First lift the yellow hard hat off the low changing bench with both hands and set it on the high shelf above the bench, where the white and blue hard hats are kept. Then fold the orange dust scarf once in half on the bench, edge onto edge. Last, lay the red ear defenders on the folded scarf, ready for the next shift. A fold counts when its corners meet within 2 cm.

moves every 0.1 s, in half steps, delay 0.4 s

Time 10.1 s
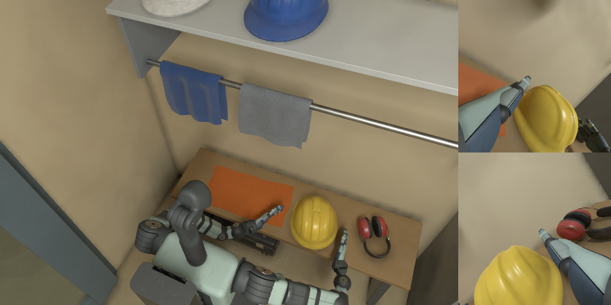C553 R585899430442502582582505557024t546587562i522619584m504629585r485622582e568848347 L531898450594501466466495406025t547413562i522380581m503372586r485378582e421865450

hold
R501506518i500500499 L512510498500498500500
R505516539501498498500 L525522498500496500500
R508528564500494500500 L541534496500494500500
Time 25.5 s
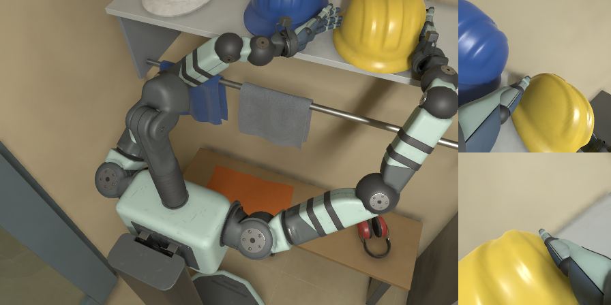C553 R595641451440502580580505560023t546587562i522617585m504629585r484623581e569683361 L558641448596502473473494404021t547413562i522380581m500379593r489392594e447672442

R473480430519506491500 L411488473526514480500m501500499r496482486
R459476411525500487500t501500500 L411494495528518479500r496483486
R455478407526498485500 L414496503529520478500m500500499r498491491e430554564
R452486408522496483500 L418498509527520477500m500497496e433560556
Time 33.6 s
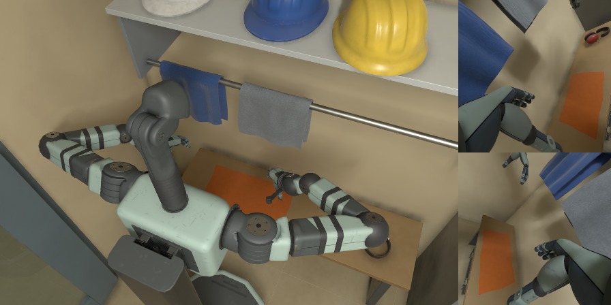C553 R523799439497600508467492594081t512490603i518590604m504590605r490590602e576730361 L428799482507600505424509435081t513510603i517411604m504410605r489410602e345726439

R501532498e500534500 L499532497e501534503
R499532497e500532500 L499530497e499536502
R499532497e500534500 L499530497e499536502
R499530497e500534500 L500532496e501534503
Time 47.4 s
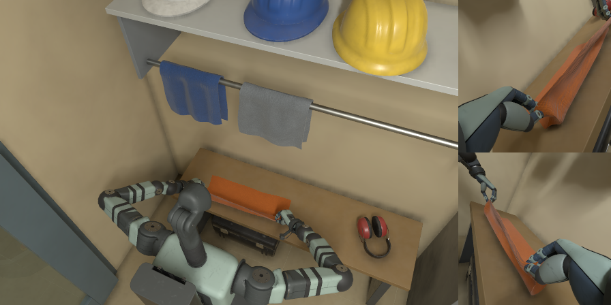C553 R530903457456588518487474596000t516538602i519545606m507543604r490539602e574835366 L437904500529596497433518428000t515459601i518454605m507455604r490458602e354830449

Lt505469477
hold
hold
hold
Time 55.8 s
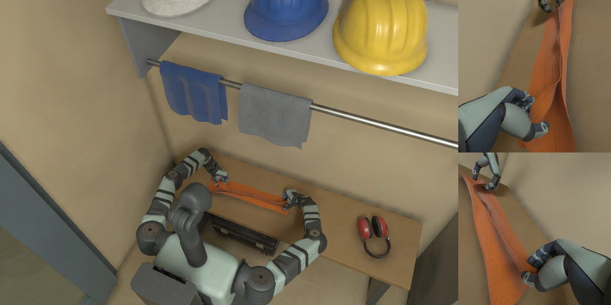C553 R543916488472596505489491599013t513529603i518553604m503556605r490554602e557838400 L458916517477593471419466453025t513478604i518442605m504439605r489440602e416833471

R499498493t502517494i500490497m500495498r500494500 L504498500m500504501r500505500
Rt500502500i500498500m500497500r500498500 L503498499m500505500r500505500
R500500494t500502500i500501500m500499500r500498500 L503500499m500505500r500505500
Rt502517492i499490496m501495498r500498500 L502500501i500499500m500505499r500504500
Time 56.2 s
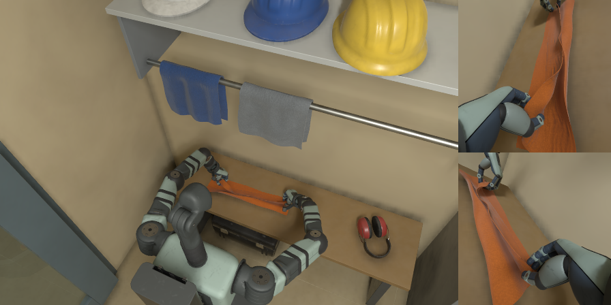C553 R542916487472596505488491599012t513528605i517551606m503552605r490552602e557838399 L459916517477593471419466453012t513469602i517446604m503444605r489444602e418833470

Rt505532480i499481490m501490495r500497500 L503498499t501491498i500504499m500502499r500501500
R499498497t506534476i499478489m501489495 Lt503475491i499514496m500506497
Lt505463480i499522492m500509495
Rr500498500 L497498497t505467479i499520491m501511495r500501500
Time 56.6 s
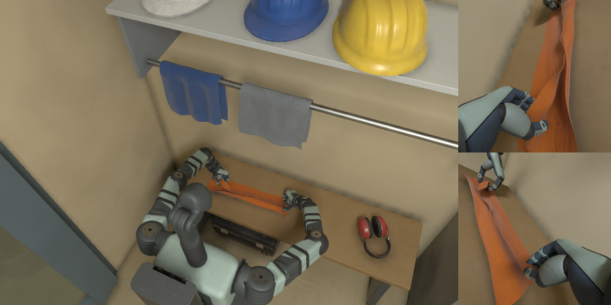C553 R542916487472596505488491599002t513534603i518547604m503548605r490548602e558838398 L460916518477593471419466453018t512477604i518443605m504449605r489450602e421833469

Rt506532477i499478488m500490495 Lt504473482i499518492r500502500
Rt506533477i499477488 Li498519491m501510495
Rr500499500 L500498496i498520491m500511495r500502500
R499498497 Lt503474482i497521490m499512494r500502500
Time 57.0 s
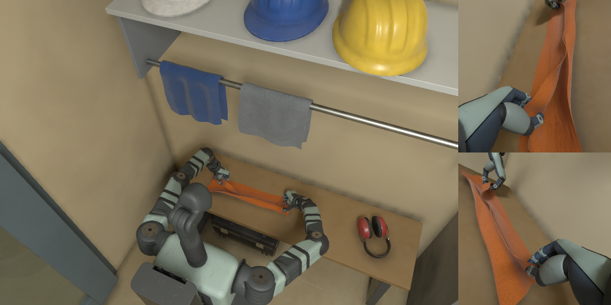C553 R542916486472596505488491599000t513538602i517547604m505546603r490545602e558838398 L460916519477593471418466453000t514462600i518450603m503454603r489451602e423833469

Rt506533476m498489495r500499500 L499498497r500502500
Lt504473481i499522489m500513494r500502500
L500498496i497523489m502510496r500501500
Ri499476487m501489494r500499500
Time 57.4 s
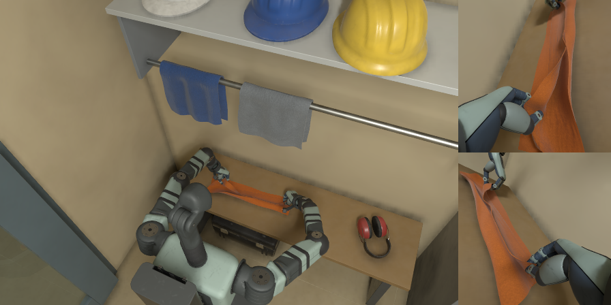C553 R542916486472596505488491599000t513538602i518547605m506546604r490543603e558838398 L460917519477593471419466453000t515460600i519450604m505453604r489453602e423833469

Rt507532476 Li498524489m502510495
Lt504474482r501500500
Ri498477487
Li497525488m502510495r500501500
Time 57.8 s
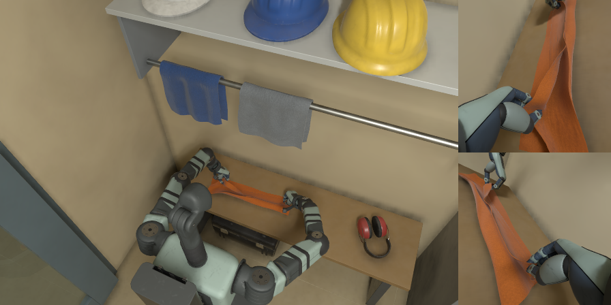C553 R542916486472596505488491599000t512540602i517546605m503545604r490542602e558838398 L460917519477593471419466453000t515457599i519449604m502458603r489457602e424833469

Lt504474481r500502500
Lm502511494
Lt504473480i497526487r500502500
Lm502511494
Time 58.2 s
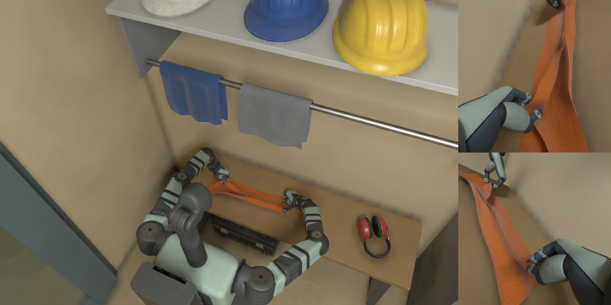C553 R542916486472596505488491599000t514539602i518546605m507545604r490542603e558838398 L460917519477593471419466453000t515457599i519449605m503458603r489456602e424834469

R497490492501500503500 L496500490500496496500
R494478482500500504500 L492492488501492492500
R492466473501500507500 L484480487502484486500
R490460467502498512500 L481470483501480481500e389514501
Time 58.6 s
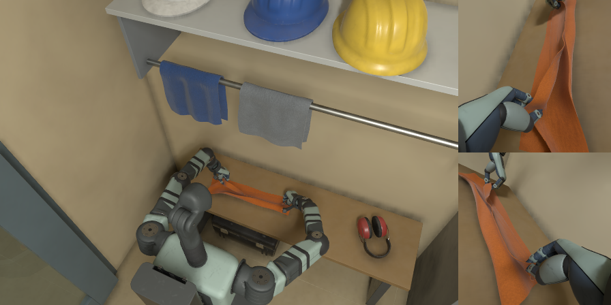C553 R542916486472596505488491599000t514539602i519546605m507545604r490542603e558838398 L460917519477593471419466453000t515457600i519449605m502458604r489457603e424834469

R489462465502498512500 L478468480501476477500e387520491
R487462464502498510500 L477468477502474475500
R484466461505498509500 L475468472505476474500
R484466461505498509500 L473466467506478474500
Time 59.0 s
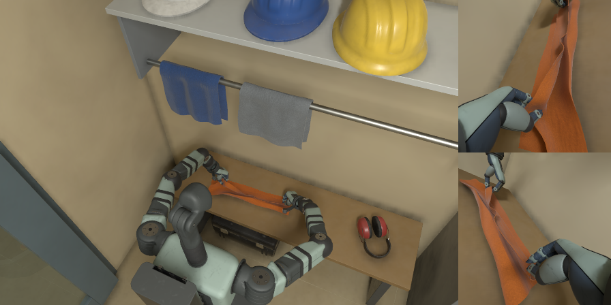C553 R541912483469595506489491599000t514539602i519545605m507545604r490542603e562836394 L459915517484594470420470448000t515457600i519448605m503458604r489458603e411833471

R483470458505498509500 L471466460509482478500
R484474456506500507500e518502451 L470468457512488481500i497527487
R483482454508500506500 L470474453515494485500
R483488454509498504500 L470478453518500488500r500501500
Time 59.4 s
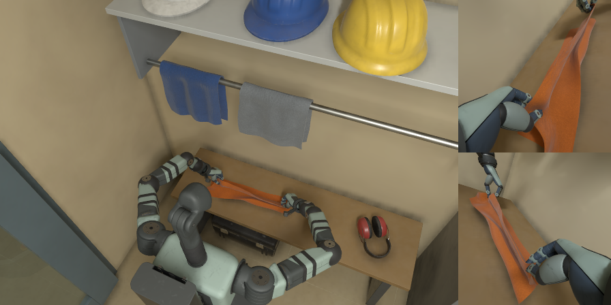C553 R538905476463593507488488598000t514539602i519545604m507545604r490542603e568833386 L455909513506596472427485434000t515457600i519448605m503458604r489458602e387837467

R482496455510498502500 L471488451519502491500m501512493
R482504455511498500500 L471498451518502493500t504472479
R483514458511498500500 L473508452517500492500
R484522461512500498500 L477516458515500491500
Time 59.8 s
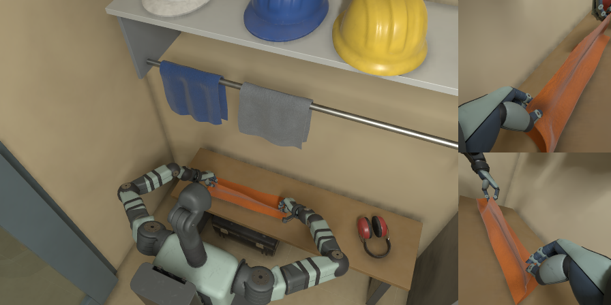C553 R534899467458590511488482598000t514539602i519545604m507545604r490542603e572832375 L450902505521596482433501426000t515457600i519448606m503458604r489459602e367836458

R486524466512500498500 L479522463514500493500
R490522472510500498500 L482522471513500495500
R494514482507500499500 L487516479
L492508492503502499500
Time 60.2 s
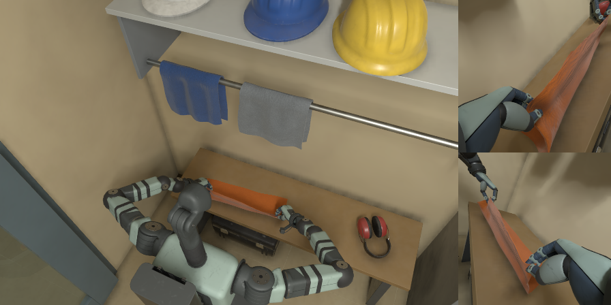C553 R530900459457589517487475596000t514539602i519545604m507545604r490542603e574833367 L444901496527596495433515427000t516457600i519448606m504458605r489460602e356833450

hold
hold
R503502499501500498500
hold
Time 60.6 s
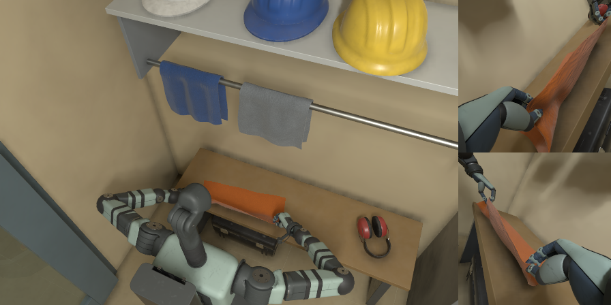C553 R528904453458588523486469594000t513539602i519545604m507545604r490541603e574836362 L441905490531595503434524429000t516457600i519448606m504458605r489460602e351833445

R505496509496500500500 L495500502499498502500
R508490523490500502500 L490498509495494502500
R512486538486500503500 L485494515490488504500
R511484546484500502500 L478492521484484506500
R513486551483502499500e490492554 L476490527482484507500
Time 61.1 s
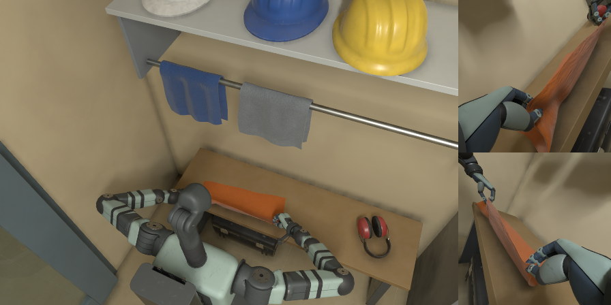C553 R527904453459588524486468594000t513539602i519545604m507545604r490541603e574836362 L441905489531595503434524429000t516457600i519448606m504458605r489460602e351833445

R515490552483502499500e487494557 L478492532482488507500
R517496553484502497500e482492562 L482496538481492509500
R519502552485502494500e480490563 L487502542481496509500e527512524
R520508550486502492500e475494563 L492506544482498507500i496529485e533518529
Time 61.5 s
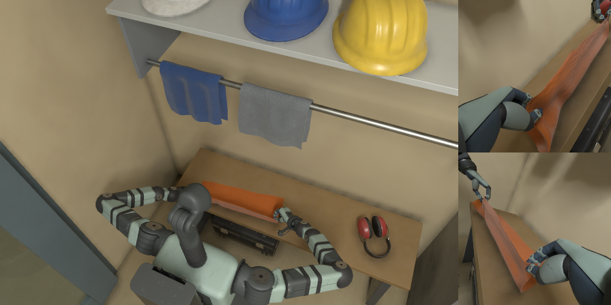C553 R529901460457589516487476596000t514540602i519545605m507545604r490541603e573834369 L438904491529596499439517423000t516456600i520447606m504458605r489460602e351831445

R522516546487504490500 L492512544480498507500
R523522544489504489500 L496516546482498507500
R522528540490502487500 L497522544484500506500
R522530535491502490500 L498526540486500507500
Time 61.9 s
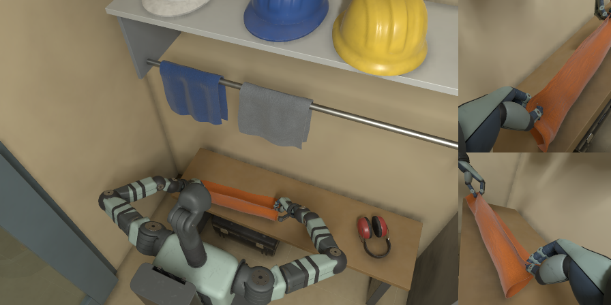C553 R530900470457590507487487598000t514540602i519546605m507546604r490541603e570832381 L436902498525596487443504418000t517456600i520447606m504459604r489460602e354832449

R522532531491502490500 L497526538487500505500
R521534522493502491500 L496528531490500504500
R519528517494502493500 L495526526491498505500t501474480
R518518508496502494500 L495516517494498504500
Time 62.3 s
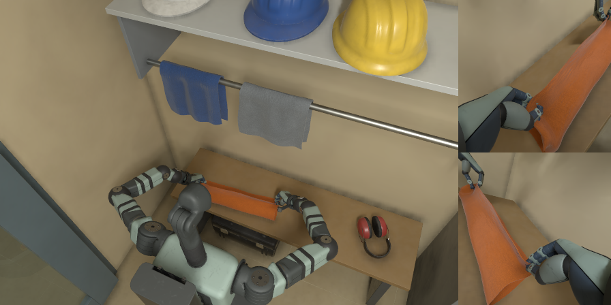C553 R532905480462592500488495599000t514540601i519547605m507546605r490541603e564832393 L437906506522594475444491418000t518456600i520446606m504460604r489460602e362835455

R516508503 L492506509
hold
hold
hold
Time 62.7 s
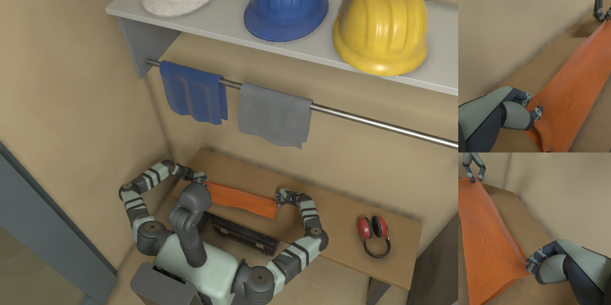C553 R533911485465594495488500599000t514541601i519547605m507546605r490541603e557834401 L438911512519593467444483419000t518455599i520446606m504460604r489460602e371837460

hold
R509510495 L489510506
R502520496 L490518509
R499524497 L492522509
R499522497t505531478 L493518510i496530486m500510494
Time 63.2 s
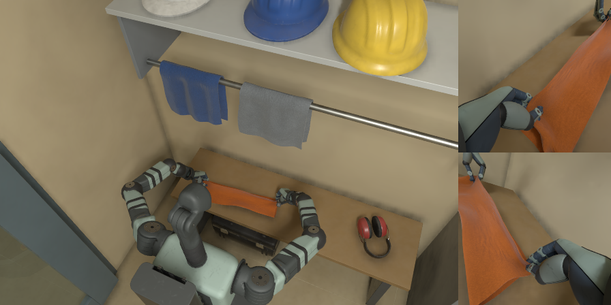C553 R533912486466594495488501599000t514541601i519547605m507546605r490541603e556835402 L438912513519592466444482419000t518455599i520446606m504460604r489460602e373838461

R502512496t503524485i497481490m497490495r500501500 L495512507t499482488i496525489m500506496r500499500
R505504498t500506498i498492497m497496499r500505500 L496504505t497499500i497515496m499498500r500495500
R508500501t499490503i498501500m498502500r500508500 L497500503t495514505i498506499m499491502r500492500
R507500503t499490503m499502500r500506500 L498498506t494515505i498507498
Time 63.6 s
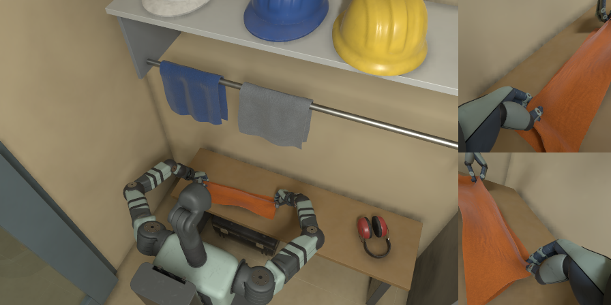C553 R532915486466594495488501599000t514541601i519547605m507546605r490541603e555836403 L438915514519592466444482419000t518455599i520446606m504460604r489460602e374839462

R505498504t499487502i498501499m499505500r500506500 L500498504t493519504i499504498m499489501r500493500
R500496506t499493501i499499499m499502500r500501500 L505496504t495512502i499503498m500497500r500498500
R500496506t500495500i500503500m500504500r500504500 L506498502t499506501i500497500m500496500r500496500
R498496504t500500499i501501500m500501500r500501500 L506498502t501500500m500499500
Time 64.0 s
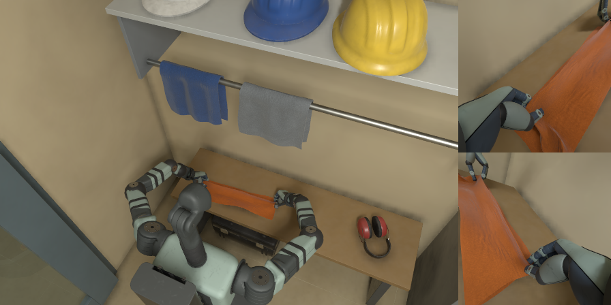C553 R532916487467594495489502599001t514535604i518550606m504547605r490547602e554837403 L438916515519592466445482419000t517461602i518448607m503456605r489454602e376839462

R498496504t500498499i501505500m500504500r500505500 L506496502t501501500i500493501m500495500r500495500
R498496506t500499500i500502500m500501500r500502500 L505496504t501499499i500498500m500499500r500498500
R500498506t500496500i500505500m500504500r500505500 L505496504t500503499i500496500m500496500r500496500
R500498504t500498500i500502500m500502500r500502500 L505496504t500501500i500499500m500499500r500499500
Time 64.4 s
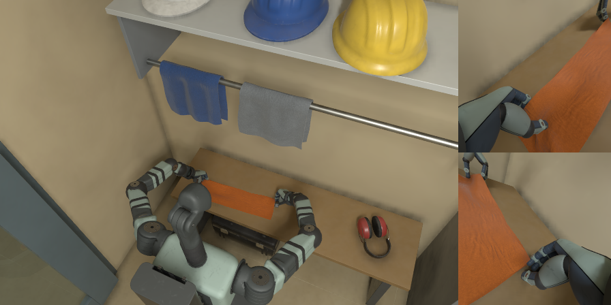C553 R532916488467594495489502599012t513526605i517550605m503551605r490551602e553837405 L438916516518592466445481419013t511475605i517451605m503449605r489449602e377839463

R498498504t500495500i500505500m500506500r500505500 L503496503t500504500i500496500m500496500r500496500
R498496504t500498500i500502500m500502500r500501500 L504496502t500502500i500498500m500498500r500498500
Rt500496500i500504500m500504500r500504500 Lt500505500i500495500m500495500r500495500
R500498500t500494500i500506500m500506500r500506500 L502498501t500507500i500493500m500494500r501493500
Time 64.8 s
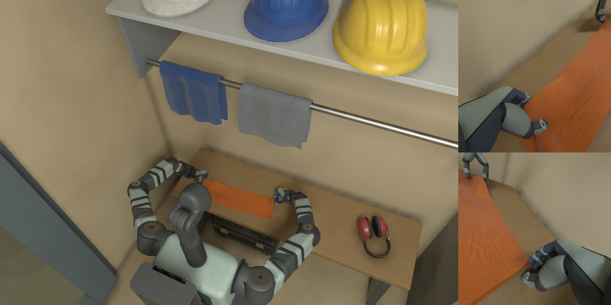C553 R532916490467594495489502599017t512524604i518554605m503554605r490555602e551837406 L439916518518592466444481419017t512476604i517446605m503445605r489445602e378839463

hold
hold
Lr500499500
Lm500499500
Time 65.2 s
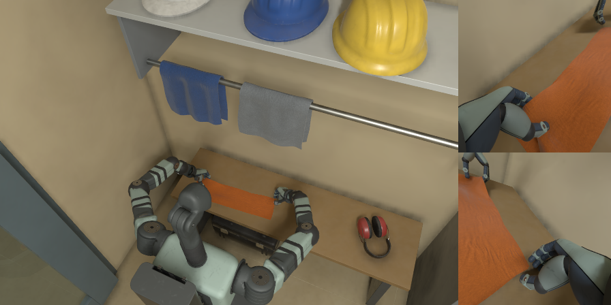C553 R532915490467594495489502599025t512521604i518558605m503558605r490559602e550837407 L439916518518592466444481419025t512480604i517442605m503441605r489441602e379839464

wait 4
L501498498
L502498501
hold
hold
hold
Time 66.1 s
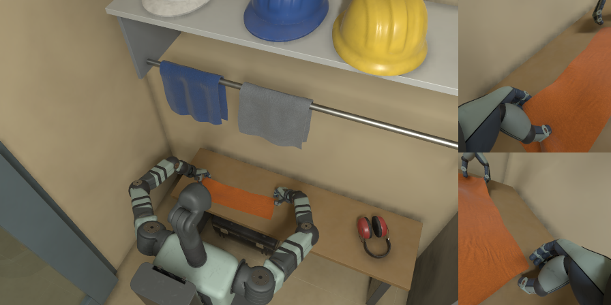C553 R532916490467594495489502599035t512516604i518563605m503563605r489564602e550837407 L439916518518592466444481419035t512485604i517437605m503437605r490437602e380839464

R494496500503496497500t500499500
R488494502506494492500i500501500m500501500r500501500
R481492503511490485500
R476490505515488480500t500499500i500501500m500501500r500501500
R470490505517484479500i500501500
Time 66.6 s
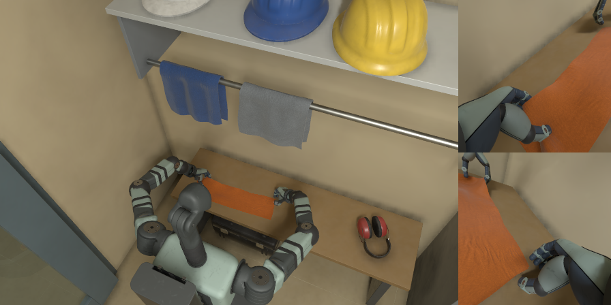C553 R532916490467594495489502599035t512516604i518563605m503563605r489564602e550837407 L440916519518592466444481419035t512485604i517437605m503437605r490437602e380839464

R469490506517484479500t500498500i500501500m500501500r500501500e499500502
R471492507517484479500i500501500e497502503
R474496506515486480500e494502504
R482506507513490486500
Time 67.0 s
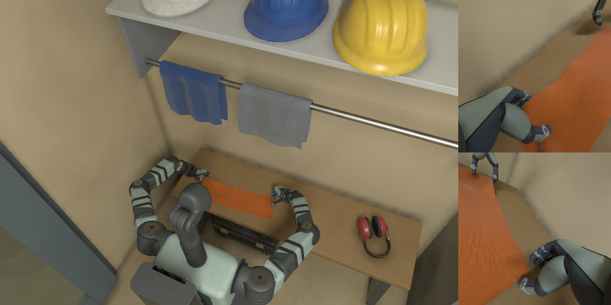C553 R528915492477597499482496598036t512515604i518564605m503564605r489564602e551835406 L440916519518592466444481419035t512485604i517437605m503437605r490437602e380839464

R489518506508494491500
R496524505504496495500 L490498502
R501522503 L478498506
R502514501 L470498509e501504498
